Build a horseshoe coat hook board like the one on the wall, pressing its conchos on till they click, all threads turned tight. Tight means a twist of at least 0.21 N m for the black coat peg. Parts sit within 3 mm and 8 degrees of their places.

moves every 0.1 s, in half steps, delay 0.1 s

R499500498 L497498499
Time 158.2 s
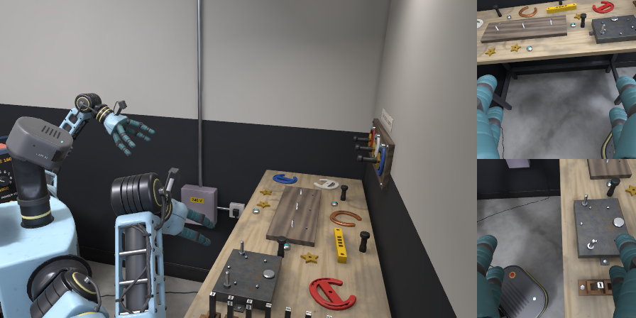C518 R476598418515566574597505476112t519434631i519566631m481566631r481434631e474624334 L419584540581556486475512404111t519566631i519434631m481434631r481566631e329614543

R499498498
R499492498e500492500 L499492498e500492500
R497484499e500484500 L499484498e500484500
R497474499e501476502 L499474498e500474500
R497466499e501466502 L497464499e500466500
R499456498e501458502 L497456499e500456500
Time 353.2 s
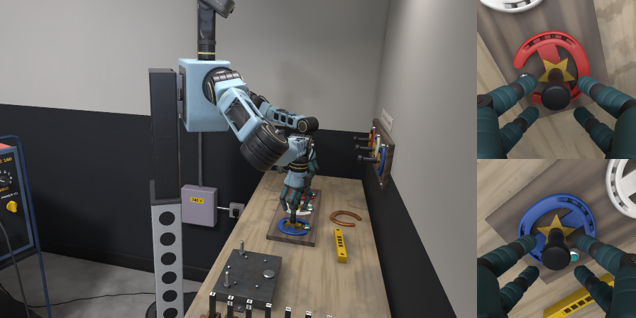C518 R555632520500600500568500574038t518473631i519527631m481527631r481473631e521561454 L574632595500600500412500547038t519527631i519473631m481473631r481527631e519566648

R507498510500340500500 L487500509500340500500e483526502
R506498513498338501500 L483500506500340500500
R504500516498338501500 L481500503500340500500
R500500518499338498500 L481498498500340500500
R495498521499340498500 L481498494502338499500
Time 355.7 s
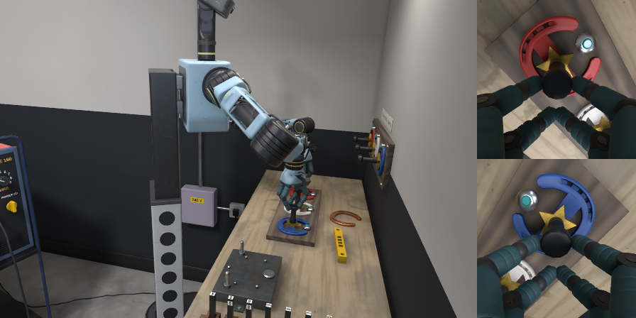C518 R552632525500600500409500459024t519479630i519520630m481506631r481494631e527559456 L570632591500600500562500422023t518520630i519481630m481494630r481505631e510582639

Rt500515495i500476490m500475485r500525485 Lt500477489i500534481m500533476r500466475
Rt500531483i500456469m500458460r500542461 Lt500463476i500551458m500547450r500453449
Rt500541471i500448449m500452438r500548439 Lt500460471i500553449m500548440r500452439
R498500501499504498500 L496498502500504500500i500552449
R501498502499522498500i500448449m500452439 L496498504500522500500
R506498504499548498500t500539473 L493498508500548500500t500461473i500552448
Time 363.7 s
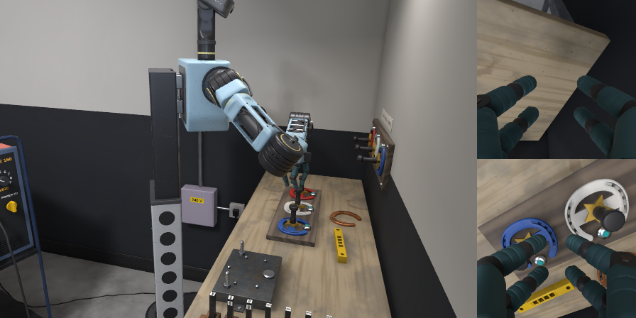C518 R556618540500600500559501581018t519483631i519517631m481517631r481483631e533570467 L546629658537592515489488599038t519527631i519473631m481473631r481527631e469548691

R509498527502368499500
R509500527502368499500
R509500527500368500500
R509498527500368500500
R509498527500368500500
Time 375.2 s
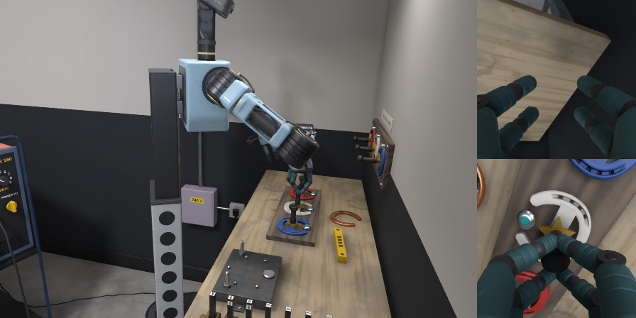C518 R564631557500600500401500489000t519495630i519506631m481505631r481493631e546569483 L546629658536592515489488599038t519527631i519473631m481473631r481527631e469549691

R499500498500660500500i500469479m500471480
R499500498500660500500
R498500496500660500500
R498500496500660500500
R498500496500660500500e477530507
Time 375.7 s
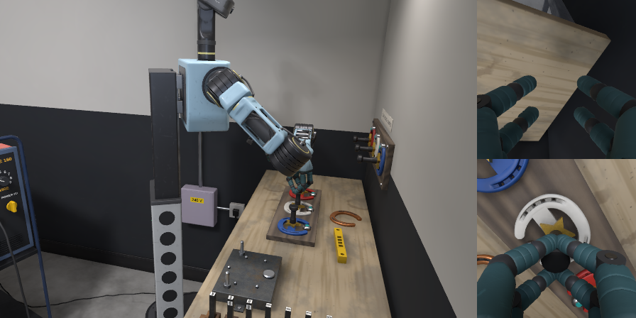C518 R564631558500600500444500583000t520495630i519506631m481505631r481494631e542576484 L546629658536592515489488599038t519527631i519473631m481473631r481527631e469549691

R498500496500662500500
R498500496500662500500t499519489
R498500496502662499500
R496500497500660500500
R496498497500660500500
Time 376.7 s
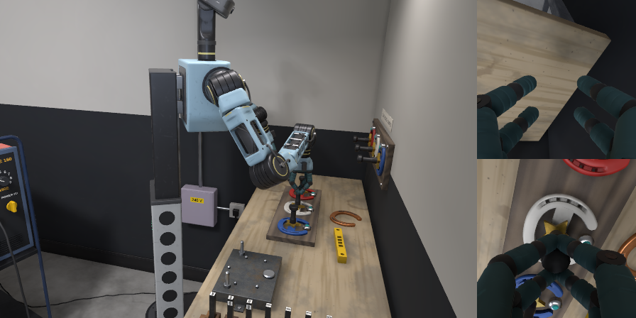C518 R564631557500600500599500487000t520495630i519506631m481505631r481494631e526592492 L546629658536592515489488599038t519527631i519473631m481473631r481527631e469549691

R497498499500662500500
R497498499500660500500
R497498499500660500500e446530557
R498498501499654498500r500528481
R498498501499630498500t499512493i500478486m500480487r500520487
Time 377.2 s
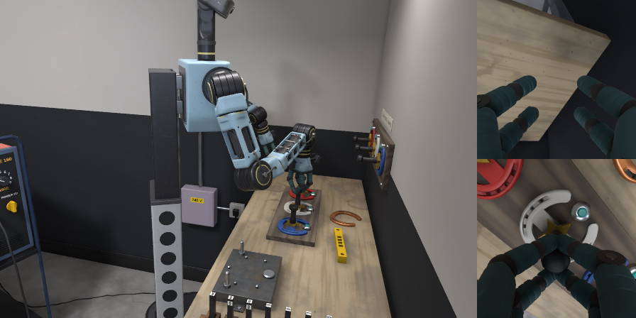C518 R564631557500600500534500406000t520495630i519506631m481505631r481494631e515599502 L546629658536592515489488599038t519527631i519473631m481473631r481527631e469549691

R498498501499598498500t499499498i500496495m500497496r500504496
R498498501500560500500t499489501i500509499m500510500r500491500
Rt499489501i500512500m500512501r500489501
Rt499489502i500512501m500513501r500488502
Ri500510501m500510501r500493501
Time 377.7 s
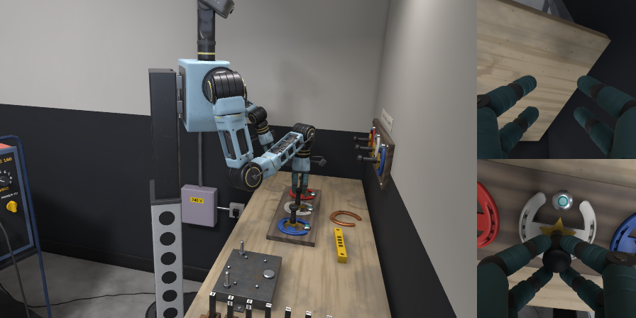C518 R564631557500600500491500400012t519486631i519514630m481513631r481486630e511600508 L546629658537592515489488599038t519527631i519473631m481473631r481527631e469549691

Rt500499500i500503500m500503500r500498500
Ri500499500m500499500r500501500
R499500498500498500500
R499500498500482500500
R499500498500458500500
R498500496502418499500e534488461
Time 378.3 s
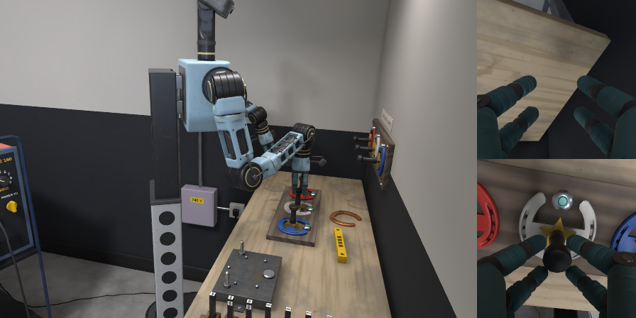C518 R564631557500600500492500400018t519483631i519517631m481517631r481483631e511600508 L546629658537592515489488599038t519527631i519473631m481473631r481527631e469549691

R498500496502384499500
R498498496500360500500
R498498496500348500500
R498498496500344500500
R498500496500342500500
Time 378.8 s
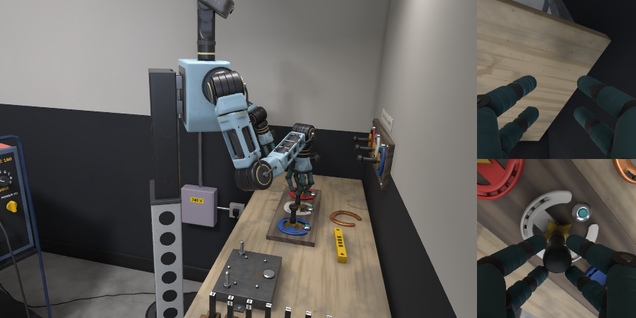C518 R564631558500600500562500422018t519483631i519517631m481517631r481483631e519597499 L546629658537592515489488599038t519527631i519473631m481473631r481527631e469549691

R498500496500340500500
R498500496500340500500
R498500496498340501500
R499500498498340501500
R499498498499340503500
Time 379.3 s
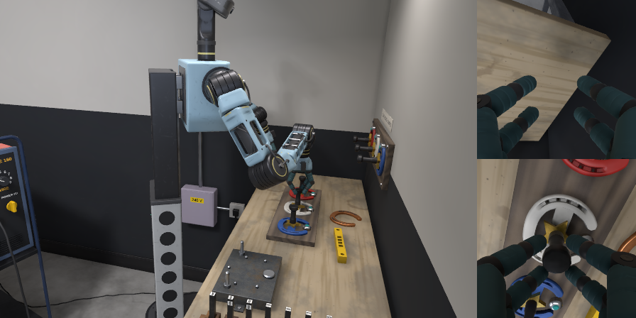C518 R564631557501600500598499519018t519483631i519517631m481517631r481483631e529590490 L546629658537592515489488599038t519527631i519473631m481473631r481527631e469549691

R498498496499340503500
R498500496499340503500
R498500496501340502500
R499500498500340500500
R498498496500340500500
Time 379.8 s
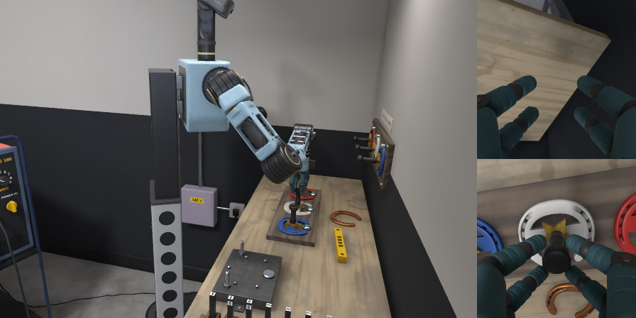C518 R564631557500600500528500596018t519483631i519517631m481517631r481483631e537582486 L546629658537592515489488599038t519527631i519473631m481473631r481527631e469549691

R499498498500340500500
R499498498500340500500
R499500498498340501500
R499500498498340501500
R499500498500340500500
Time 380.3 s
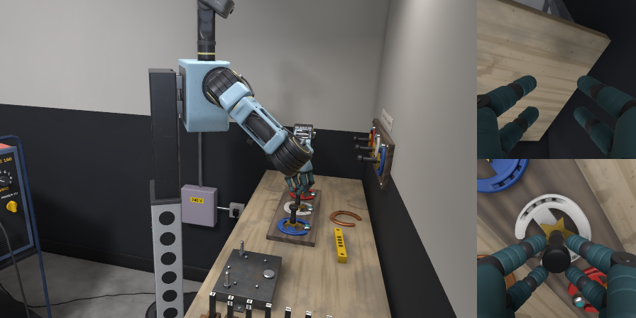C518 R564631557500600500428500569018t519483631i519517631m481517631r481483631e543575484 L546629658537592515489488599038t519527631i519473631m481473631r481527631e469549691

R498498496500340500500
R498498496500342500500
R496498497500346500500t500504500i500496500m500495500r500505500
R497500499500370500500
R499500498500402500500t500504500i500496500m500495500r500505500
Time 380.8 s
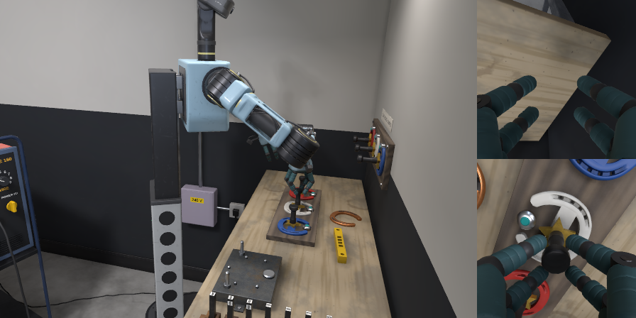C518 R564631557500600500405500468016t519484631i519516631m481516631r481484631e547569483 L546629658537592515489488599038t519527631i519473631m481473631r481527631e469549691

R499500498500440500500t500505500i500496500m500495500r500505500
Ri500496500m500495500r500505500
Rt500505500i500496500m500495500r500505500
R499498498500498500500t500505500i500496500m500495500r500506500
R499498498500518500500t500505500i500495500m500494500r500506499
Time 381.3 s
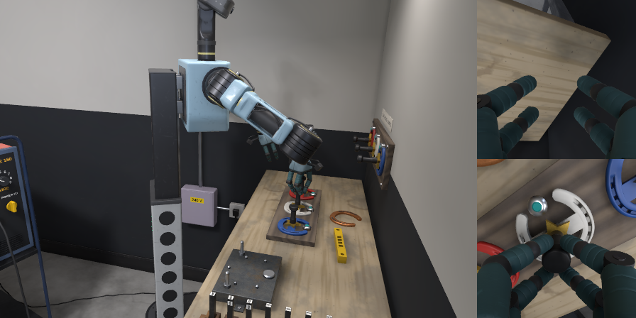C518 R564631557500600500428500431005t519490631i519511631m481510632r481490632e548566483 L546629658537592515489488599038t519527631i519473631m481473631r481527631e469549691

R499500498500542500500t500505499i500495500
R496500497500580500500t500503499m500496498r500504498
R496500497500616500500t500510496i500487494m500484493r500516493
R497500499500640500500t499518491i500476486m500473485r500527485
R499500498500652500500t499522487i500470480m500467478r500534478
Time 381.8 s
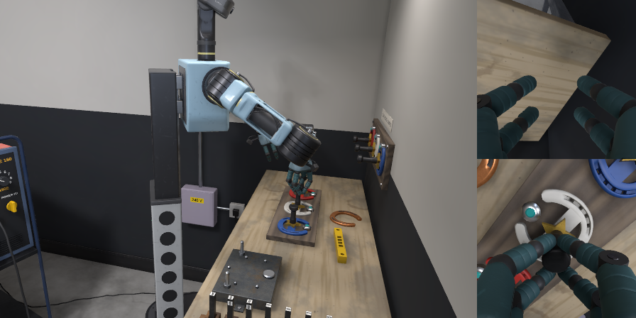C518 R564631557500600500408500460000t519493632i519508632m481508632r481492632e547568483 L546629658537592515489488599038t519527631i519473631m481473631r481527631e469549691

R499500498500658500500
R498500496500660500500i500471480
R498500496500662500500e480526505
R498500496500662500500
R498500496500660500500
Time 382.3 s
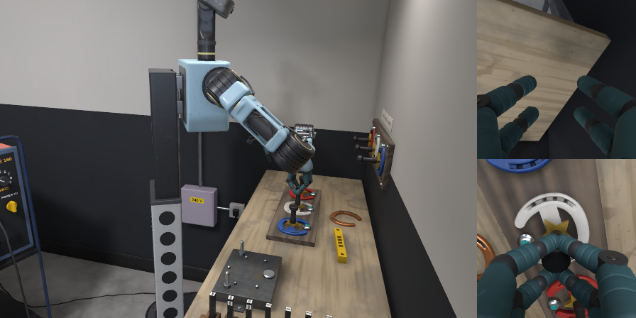C518 R564631557500600500420500560000t520496630i519506631m481505631r481494631e543574484 L546629658537592515489488599038t519527631i519473631m481473631r481527631e469549691

R496500497500660500500
R496500497500660500500
R496500497500662500500
R496498497500662500500
R496498497502660499500
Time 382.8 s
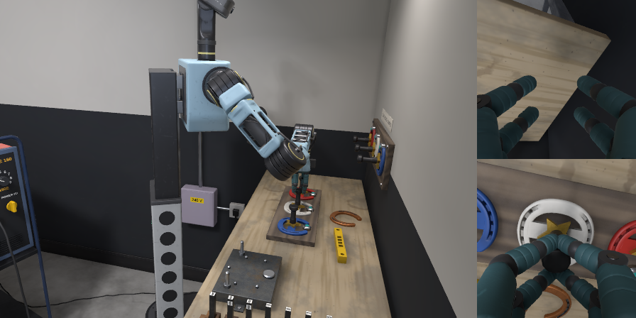C518 R564631557500600500528500596000t520496630i519506631m481505631r481494631e537582486 L546629658536592515489488599038t519527631i519473631m481473631r481527631e469549691

R497500499502660499500
R497500499502660499500
R497498499500660500500
R497498499500660500500
R497498499500662500500
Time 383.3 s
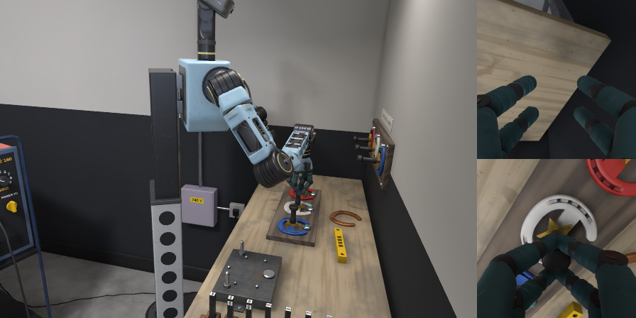C518 R564632557500600500595500530000t520496630i519506631m481505631r481494631e530588489 L546629658537592515489488599038t519527631i519473631m481473631r481527631e469549691

R497498499502662499500
R497498499502662499500e448536544
R497498499502660499500
R497498499502658499500
R497498499500654500500i500471481r500531479
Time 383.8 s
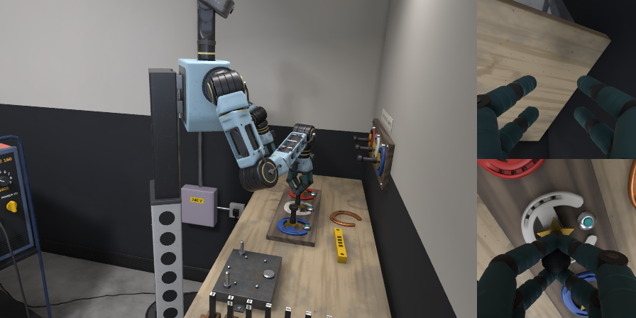C518 R564632557500600500570500429000t520496630i519506631m481505631r481494631e520596497 L546629658536592515489488599038t519527631i519473631m481473631r481527631e469549691

R497498499500630500500t499512493i500479487m500479486r500522486
R499498498500598500500t499498498i500496496m500497495r500504495
R499498498499560498500t499489501i500509500m500510500r500491499
Rt499488501i500511500m500512500r500489500
Rt499488502i500512502m500513502r500488501
